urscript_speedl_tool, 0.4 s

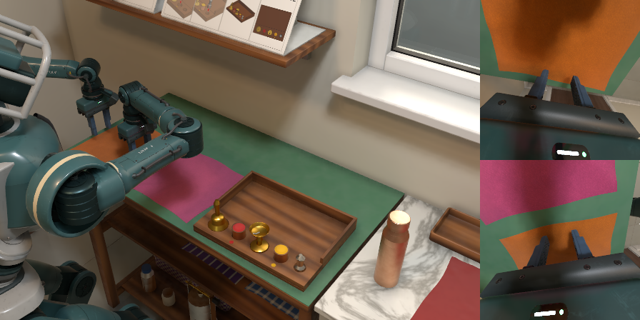R -319 948 1305, 0 100 -1, -66 0 -76, 45. L -472 943 1442, 0 100 0, -65 0 -76, 44. Base. Camera 983, -1 60 80, 100 2 0

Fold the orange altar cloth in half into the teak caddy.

speedl(in_tool([0.001, -0.007, 0.010, 0.00, 0.00, 0.00]), a=5) # right
rq_move(151) # right
speedl(in_tool([-0.001, -0.006, 0.012, 0.00, 0.00, 0.00]), a=5) # left
rq_move(152) # left
set_base([0.000, 0.000, 0.000])
